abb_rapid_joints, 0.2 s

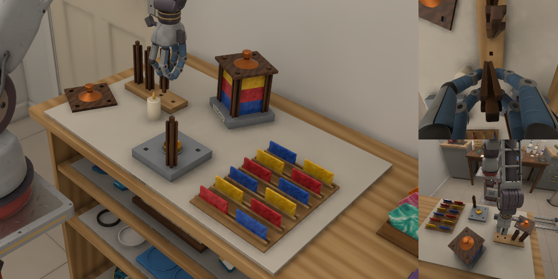R joints -15 47 88 0 45 15, 817 170 981, 0 0 -100, 100 0 0, 13, tips 18 -13 146, 18 16 146, -18 4 146, -18 -6 146. Torso joints 534. Camera -44 -733 1624, 62 54 -57, 68 -73 5
MoveAbsJ [-15.4,47.5,87.7,0.4,44.9,15.3], vmax, fine, tool0;
g_MoveTo 13.5;
Set_thumb [18.4,-13.2,146.0];
Set_index [18.4,16.3,145.8];
Set_middle [-18.4,4.0,146.4];
Set_ring [-18.4,-6.5,146.2];
Set_torso [533.5];

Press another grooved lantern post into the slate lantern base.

MoveAbsJ [-11.9,43.3,94.4,0.4,42.5,11.7], vmax, fine, tool0;
g_MoveTo 0.5;
Set_thumb [18.4,-1.0,140.7];
Set_index [18.4,-2.5,137.9];
Set_middle [-18.4,-15.9,135.8];
Set_ring [-18.4,11.5,137.2];
